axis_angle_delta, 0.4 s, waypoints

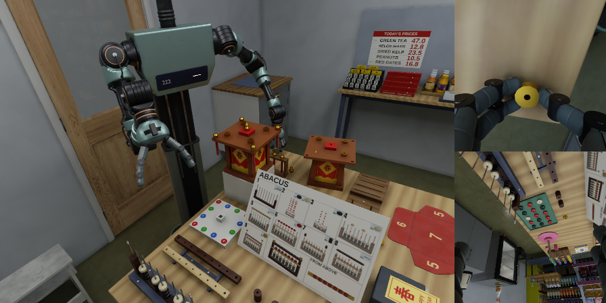R 541 -238 398, 56 0 -83, 0 100 0, 126, tips 0 -75 146, 12 74 147, -12 74 147. L 153 489 17, 0 0 -100, -86 -50 0, 15, tips 0 15 145, 12 -17 146, -12 -17 146. Base. Camera 1142 -350 795, -76 39 -52, 50 86 -8

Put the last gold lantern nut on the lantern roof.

right position: 0.0 0.0 0.0; index: 0.0 0.0 0.0; middle: 0.0 0.0 0.0
left position: 0.2 -0.1 1.2; rotation: -0.03 0.03 1.00 0.8; gripper: 0.0; thumb: 0.0 -0.9 -0.4; index: 0.0 0.8 -0.3; middle: 0.0 0.8 -0.3
base: 0.0 0.0 0.0
